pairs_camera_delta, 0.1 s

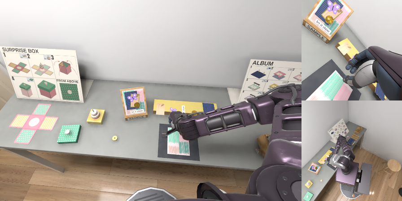R 99 113 664, 0 59 81, -12 -80 58, 12, tips 13 27 105, 20 52 106, 6 51 105, -8 34 55, -18 33 50. Base. Camera 1575, 0 -59 -81

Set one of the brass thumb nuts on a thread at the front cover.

position x=+1 y=+0 z=+0 rotation rx=+0.0 ry=-0.1 rz=+0.1 grip=+1 thumb thumb_x=+0 thumb_y=+0 thumb_z=+0 index index_x=+0 index_y=+1 index_z=+0 middle middle_x=+0 middle_y=+0 middle_z=-1 little little_x=+0 little_y=+0 little_z=+0 | base forward=+5 left=+21 turn_left=+0.6
